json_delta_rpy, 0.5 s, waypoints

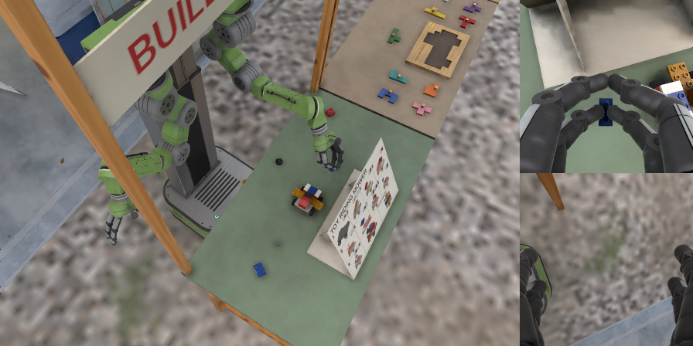R 158 -502 144, 20 -29 -94, -20 -95 24, 126, tips 18 -74 147, 18 74 147, -18 74 147, -18 -74 147. L 583 141 125, 60 -13 -79, -22 -98 -1, 0, tips 18 8 146, 18 -5 146, -18 -9 147, -18 9 147. Base. Camera 801 -613 1387, -29 39 -87, 80 60 0

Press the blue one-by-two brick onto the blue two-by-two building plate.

{"right": {"position": {"x": 0.1, "y": -0.2, "z": -0.1}}, "left": {"position": {"x": -7.7, "y": -91.7, "z": -6.9}, "rotation": {"roll": -0.3, "pitch": 0.0, "yaw": 14.5}, "thumb": {"thumb_x": 0.0, "thumb_y": -2.3, "thumb_z": -0.5}, "index": {"index_x": 0.0, "index_y": 4.6, "index_z": -2.1}, "middle": {"middle_x": 0.0, "middle_y": 6.0, "middle_z": -2.6}, "ring": {"ring_x": 0.0, "ring_y": -6.9, "ring_z": -2.9}}}
